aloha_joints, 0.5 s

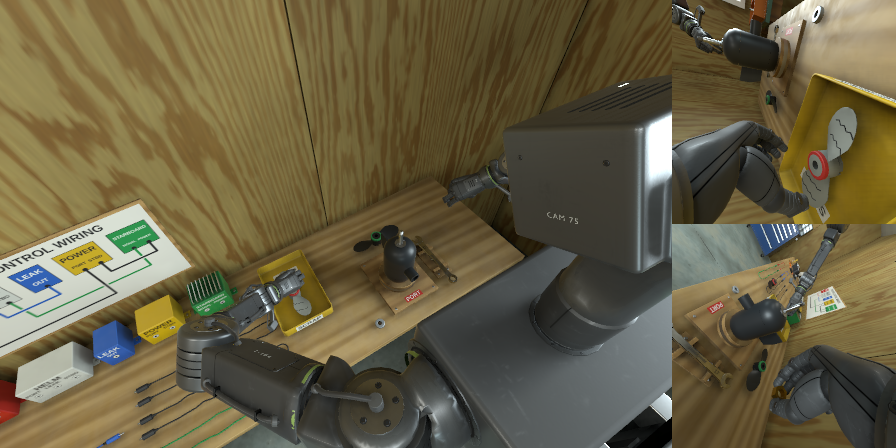R joints 55 76 -80 99 122 -31 -96, 495 -323 227, 44 0 -90, 16 98 8, 11, tips 12 27 104, 20 51 104, 5 52 105, -8 36 47, -19 35 43. L joints 73 41 -127 70 31 16 -1, 576 223 93, 58 2 -81, -2 100 1, 56, tips 13 -5 104, 18 -74 106, 3 -74 106, -11 -74 102, -22 -73 92. Torso joints 874. Base. Camera 32 244 976, 60 -23 -77, -47 -88 -10
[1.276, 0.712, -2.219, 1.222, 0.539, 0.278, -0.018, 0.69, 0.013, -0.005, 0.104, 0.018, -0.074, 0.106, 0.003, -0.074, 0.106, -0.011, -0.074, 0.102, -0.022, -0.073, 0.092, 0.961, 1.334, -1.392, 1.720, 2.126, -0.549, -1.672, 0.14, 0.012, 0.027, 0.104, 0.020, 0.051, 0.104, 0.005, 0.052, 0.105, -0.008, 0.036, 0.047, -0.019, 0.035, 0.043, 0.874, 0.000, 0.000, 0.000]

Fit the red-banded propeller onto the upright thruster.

[0.888, 0.995, -1.543, 1.603, 0.432, -0.259, -0.035, 0.70, 0.013, -0.005, 0.104, 0.018, -0.074, 0.105, 0.003, -0.074, 0.106, -0.011, -0.074, 0.102, -0.023, -0.075, 0.092, 0.962, 1.333, -1.392, 1.718, 2.127, -0.550, -1.673, 0.00, 0.014, 0.036, 0.101, 0.019, 0.047, 0.104, 0.005, 0.046, 0.102, -0.008, 0.036, 0.048, -0.018, 0.035, 0.043, 0.874, 0.000, 0.000, 0.000]
